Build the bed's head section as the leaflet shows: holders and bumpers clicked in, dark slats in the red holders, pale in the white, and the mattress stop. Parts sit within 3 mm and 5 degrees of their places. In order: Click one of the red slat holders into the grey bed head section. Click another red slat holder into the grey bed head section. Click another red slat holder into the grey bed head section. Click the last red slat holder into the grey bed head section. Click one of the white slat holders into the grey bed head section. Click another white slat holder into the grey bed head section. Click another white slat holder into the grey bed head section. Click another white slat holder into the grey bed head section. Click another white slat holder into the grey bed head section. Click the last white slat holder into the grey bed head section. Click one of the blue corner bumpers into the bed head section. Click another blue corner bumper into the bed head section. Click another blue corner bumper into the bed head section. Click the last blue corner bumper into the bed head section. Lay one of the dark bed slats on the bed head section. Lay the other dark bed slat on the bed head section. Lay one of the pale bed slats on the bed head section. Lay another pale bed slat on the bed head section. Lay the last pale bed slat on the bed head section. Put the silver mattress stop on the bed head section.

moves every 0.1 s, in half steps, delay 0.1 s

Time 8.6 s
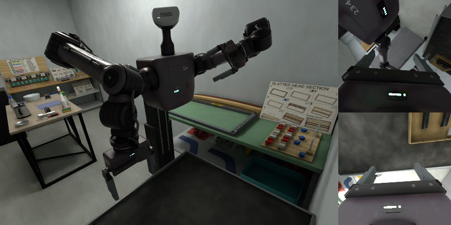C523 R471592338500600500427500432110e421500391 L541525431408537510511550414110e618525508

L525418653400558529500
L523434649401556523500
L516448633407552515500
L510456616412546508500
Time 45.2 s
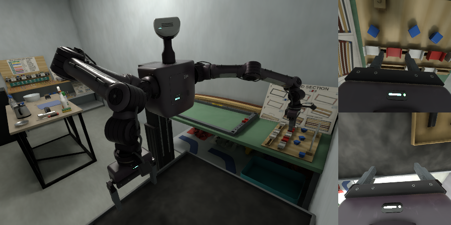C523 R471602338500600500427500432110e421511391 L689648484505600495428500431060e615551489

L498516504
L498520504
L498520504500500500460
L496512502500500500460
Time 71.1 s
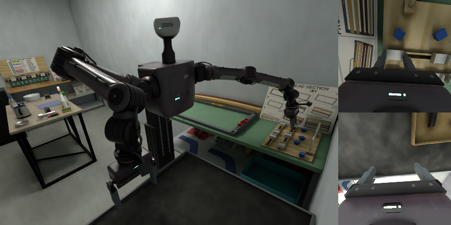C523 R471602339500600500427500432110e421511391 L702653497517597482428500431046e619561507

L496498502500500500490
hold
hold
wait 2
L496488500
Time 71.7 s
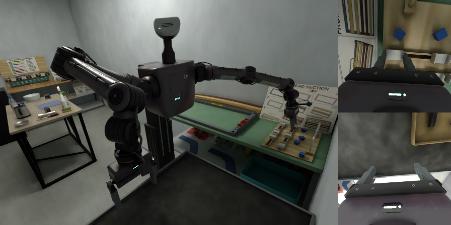C523 R471602339500600500427500432110e421511391 L702653497517597482428500431046e619561508

L494476500
L494456500
L492442503
L485446511
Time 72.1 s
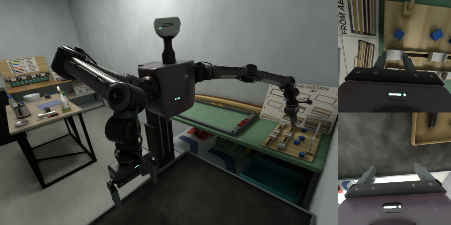C523 R471602339500600500427500432110e421511391 L702648497517597482428500431046e619556504

L474460526
L461476543
L448490558
L435496575
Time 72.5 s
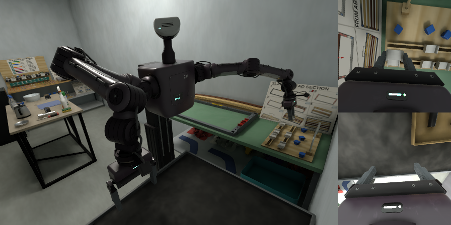C523 R471602338500600500427500432110e421511391 L697639502517597482428500431046e617546497

L426498586e493478484
L420500590500502502500
L420500592
L421498594e503486518
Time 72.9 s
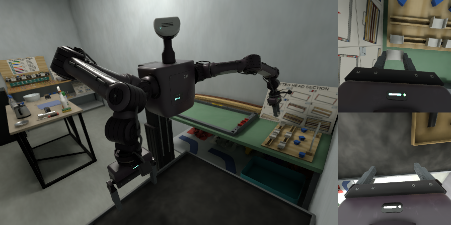C523 R471602339500600500427500432110e421511391 L681639520517597482427500431046e616542493

L422498592e504474530
L430500581e505472540
L439502569500502500500e504482534
L452504552
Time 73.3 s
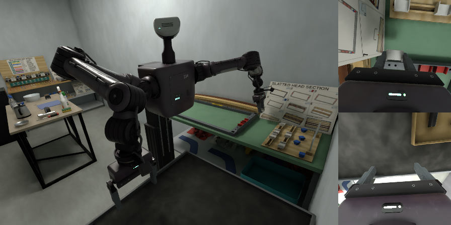C523 R471602339500600500427500432110e421511391 L665639540517597482427500431046e617537499

L467510538
L482520523
L491526509
L496520502
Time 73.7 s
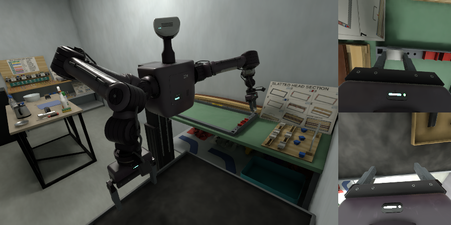C523 R471602339500600500427500432110e421511391 L657641549516597482427500432046e618538504

L498512502
L498506502
hold
hold
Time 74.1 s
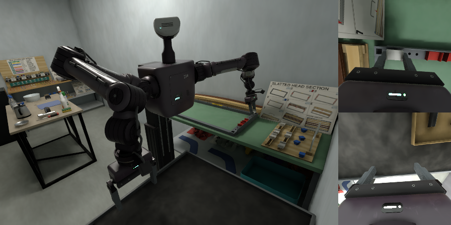C523 R471602339500600500427500432110e421511391 L657645549516597482427500432046e618540505

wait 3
L500498500
hold
L500498500
hold
hold
L498508500
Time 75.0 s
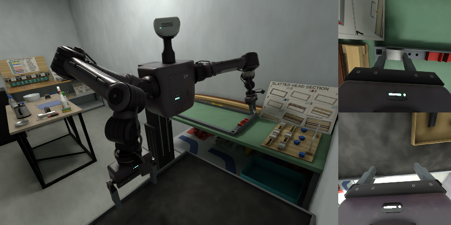C523 R471602339500600500427500432110e421511391 L657645549516597482427500432046e618540505

L498518500
L498518502
L498512502
L498512502
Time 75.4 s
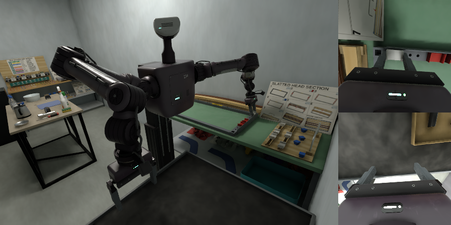C523 R471602339500600500427500432110e421511391 L657648549516597482427500432046e619542505

L498516502
L498520500
L498524500
L498524500
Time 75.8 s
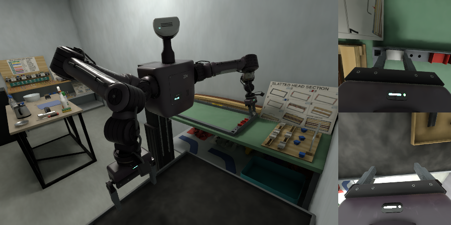C523 R470602338500600500427500432110e421510391 L657650549517597482427501432046e619543506

hold
L500508502
L500498502
L500496500
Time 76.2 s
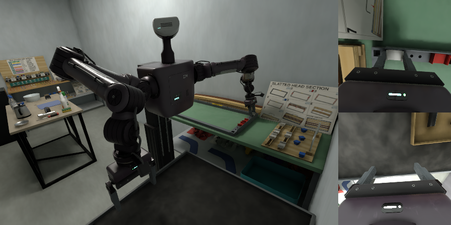C523 R471602338500600500427500432110e422511391 L657651549517597482427500432046e619544506

hold
hold
hold
L500496502500500500511
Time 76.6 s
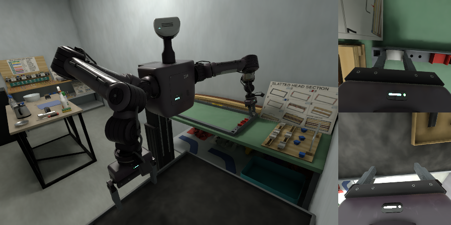C523 R471602339500600500427500432110e421511391 L657651549516597482427500432046e619544506

hold
hold
hold
hold
L496498500
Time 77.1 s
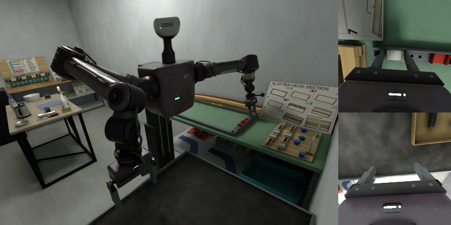C523 R471602339500600500427500432110e421511391 L657651549516597483427500432057e619543506

L496496500
L498488500
L500478500
L502468498
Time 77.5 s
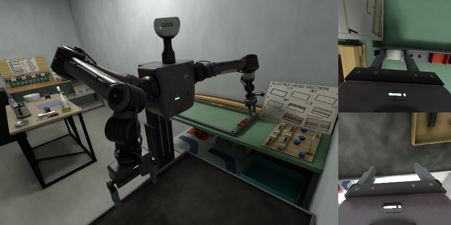C523 R471602339500600500427500432110e421511391 L657650549516597483427500432057e619543505

L504466494500500500503
L515476479502500502500
L529490462504500506500
L546498445507500508500
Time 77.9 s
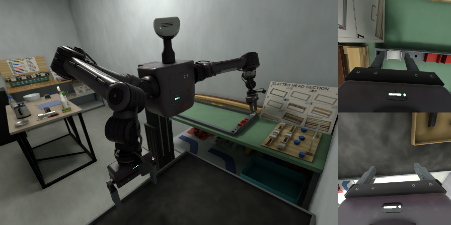C523 R471602339500600500427500432110e421511391 L659643546516597483427500432057e618540502

L557500430509498509500
L566500417511498509500
L572500413513500509500
L570498413511500509500e502514500
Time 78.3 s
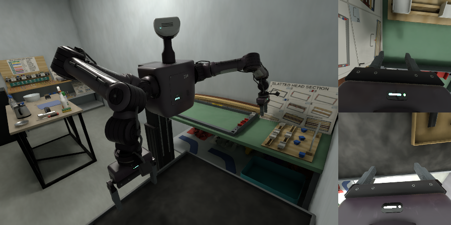C523 R471602338500600500427500432110e421511391 L674644529508599491427499431060e616541494

L566498419511498509500e507518518
L555500434509498507500
L540502449506500506500
L524510470
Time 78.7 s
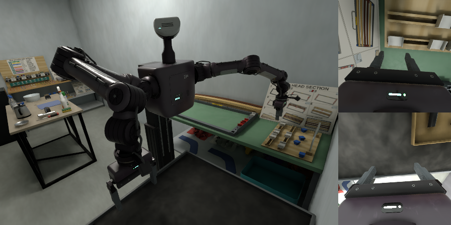C523 R471602338500600500427500432110e421511391 L687644512501600499428500431060e618546500

L513516483502500500500
L504518494
L500514498
hold
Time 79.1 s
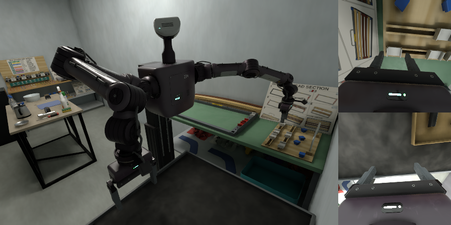C523 R471602339500600500427500432110e421511391 L690647508500600501428500431060e619550502

L496500502
hold
hold
hold
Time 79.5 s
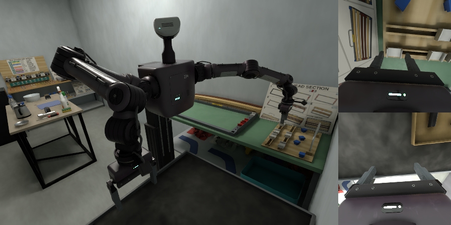C523 R471602339500600500427500432110e421511391 L690648508500600500428500431060e619551502

hold
hold
L496498502
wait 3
L496508502
L496516502
L496520504
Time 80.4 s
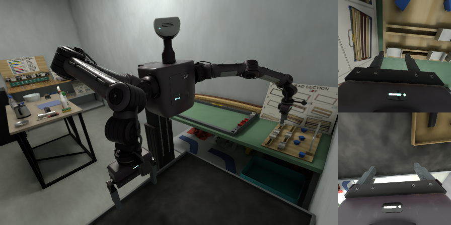C523 R471602339500600500427500432110e421511391 L690649508500600500428500431060e619551502

L498518502500500500460
L498512500500500500460
L498504500500500500460
hold
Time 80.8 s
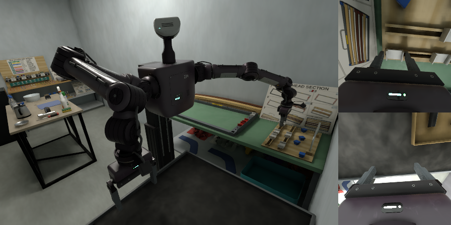C523 R471602339500600500427500432110e421511391 L690653509500600500428500431060e619554504

L496500502500500500460
L496498502500500500490
L496498502500500500490
L496498500498500500490
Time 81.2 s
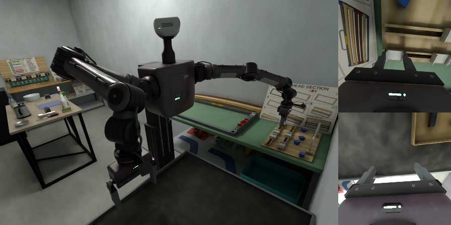C523 R471602339500600500427500432110e421511391 L690653509500600501428500431046e619555504

hold
hold
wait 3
L498490502
L498476502
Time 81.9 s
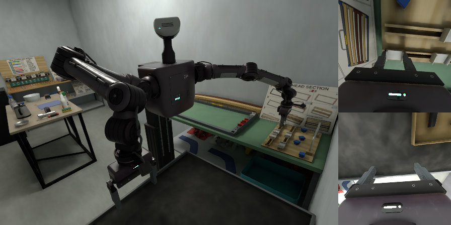C523 R471602339500600500427500432110e421511391 L690653509499600500428499431046e619555504

L496458500
L492444501
L482446507
L469458516
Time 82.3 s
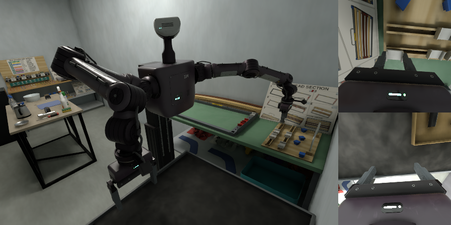C523 R471602339500600500427500432110e421511391 L690645509500600500428499431046e619548502

L452474530
L437488541
L420496552
L406498561
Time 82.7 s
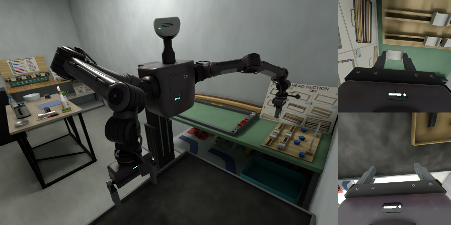C523 R471602339500600500427500432110e421511391 L680639515500600499428500431046e615540492

L400498563500502502500e481486463
L400498563e486490475
L410500559e491498481
L423502550e495504488
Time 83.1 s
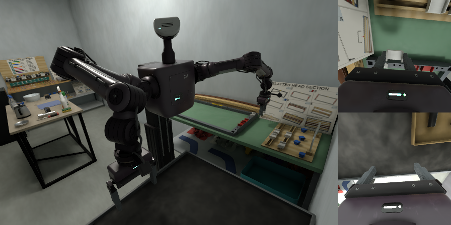C523 R471602338500600500427500432110e421511391 L659639528500600500427500431046e611537483

L443506538e497504492
L458512527
L475520516
L491526509
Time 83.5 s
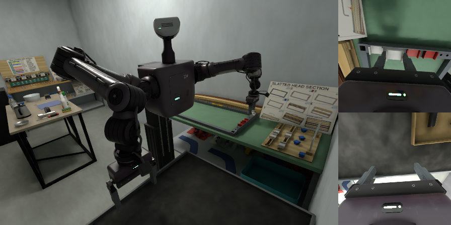C523 R471602338500600500427500432110e421511391 L646640537499600500427499431046e611538482

L498522504
L498514500
L498506500
hold
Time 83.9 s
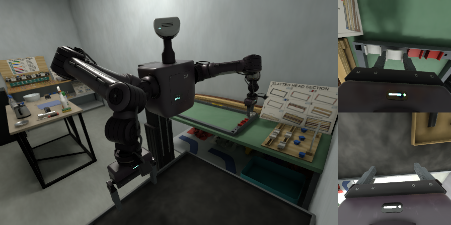C523 R471602339500600500427500432110e421511391 L645645538499600500427499431046e611541483

hold
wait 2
L500500502
L502500502
hold
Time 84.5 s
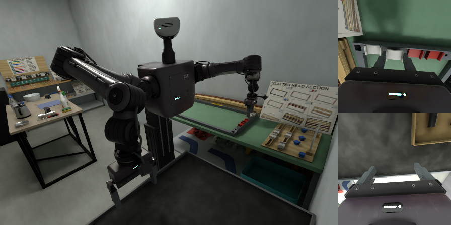C523 R471602338500600500427500432110e421511391 L645645538499600500427499431046e611541483

hold
hold
L498508502
L498516502
L498516502
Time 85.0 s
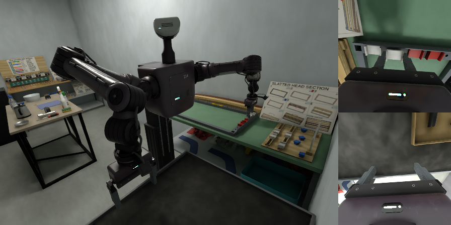C523 R471602338500600500427500432110e421511391 L645647538499600500427499431046e612542483

L498514500
L498514500
L500516502
L498520502
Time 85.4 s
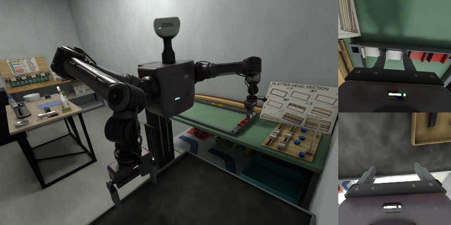C523 R471602338500600500427500432110e421511391 L645650538499600500427499431046e612544484

L498524500500500500500
L498524500
L500516502
L500508502
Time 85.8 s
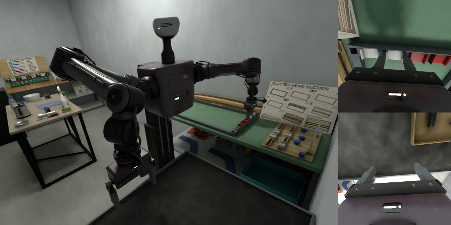C523 R470602338500600500427500432110e421511391 L645651538500600500427500432046e612545484

L500498502
L500496502
hold
hold
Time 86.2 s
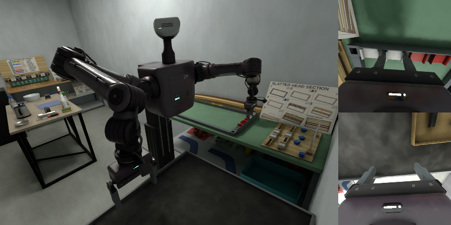C523 R471602338500600500427500432110e421511391 L645651538499600500427499432046e612545483

hold
L500496502500500500511
hold
hold
hold
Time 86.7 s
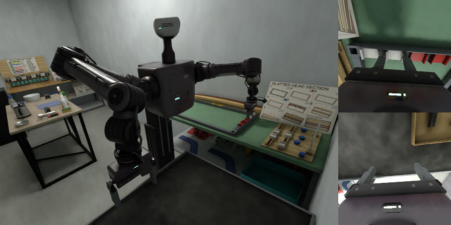C523 R471602339500600500427500432110e421511391 L645651538499600500427499432046e612545484

hold
hold
L498498500
L498490500
L498480500
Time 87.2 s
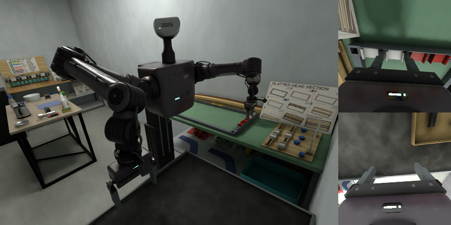C523 R471602339500600500427500432110e421511391 L645650538499600500427499432057e612544483

L498470498
L500466494500500500503
L500476478
L503488460
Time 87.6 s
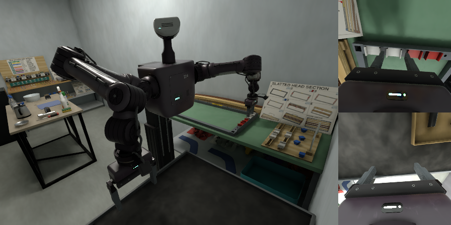C523 R471602339500600500427500432110e421511391 L645644536499600500427499432057e611541482

L505496435
L506500415
L507500399e460482449
L508498389
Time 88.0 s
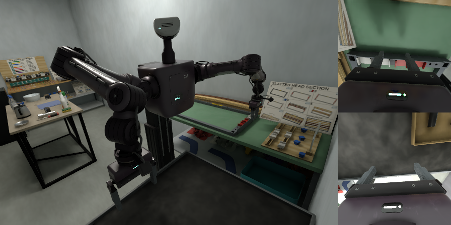C523 R471602338500600500427500432110e421511391 L646644520499600500427499432060e605539473

L510498383500498498500
L508500383
L510500383
L510498383
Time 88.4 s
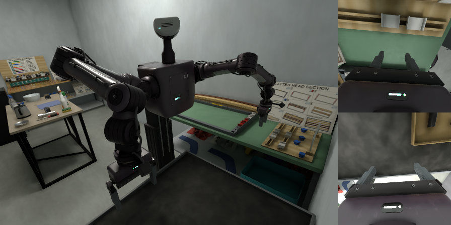C523 R471602338500600500427500432110e421511391 L649644494500600500428500431060e595535462

L510498385
L510500387
L510500391e487498491
L509500401
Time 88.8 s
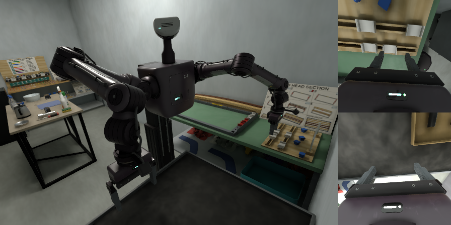C523 R471602338500600500427500432110e421511391 L651644467500600501428500431060e588535457

L506500421
L504504442
L503512464
L501520484
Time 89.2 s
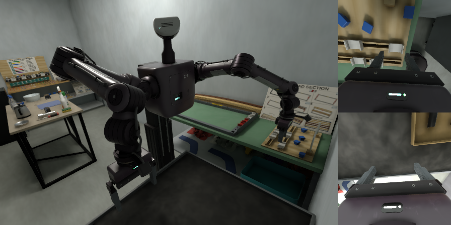C523 R471602338500600500427500432110e421511391 L652644450500600501428500431060e587535456

L502518496
L502512502
L498506504
L498502502
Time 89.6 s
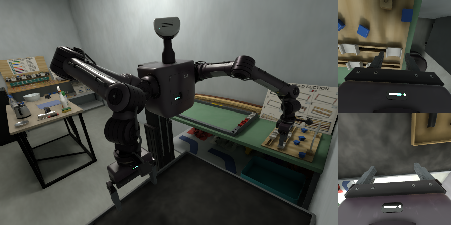C523 R471602338500600500427500432110e421511391 L652648449500600500428500431060e588538456

hold
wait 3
L500498504
L500498506
hold
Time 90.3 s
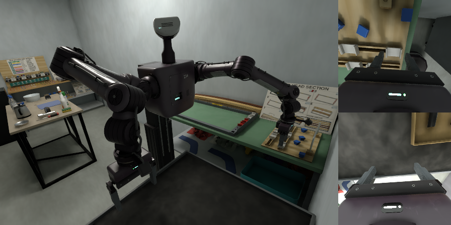C523 R471602338500600500427500432110e421511391 L652648449500600500428500431060e588538456

hold
hold
L500508504
L500518504
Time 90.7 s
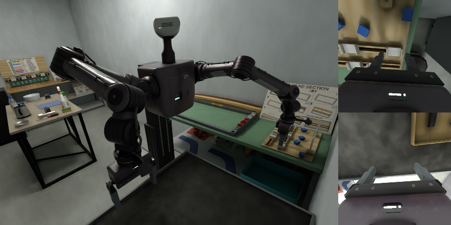C523 R471602338500600500427500432110e421510391 L652649449500600500428500431060e589539456

L500522504
L500520504500500500460
L500514502500500500460
L500506502500500500460
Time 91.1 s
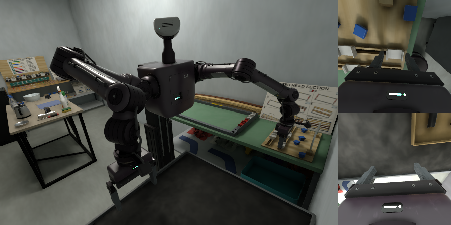C523 R471602338500600500427500432110e421511391 L653653450500600500428500431060e590542456

hold
L498500502500500498460
L498498502498500498490
L498498502498500500490
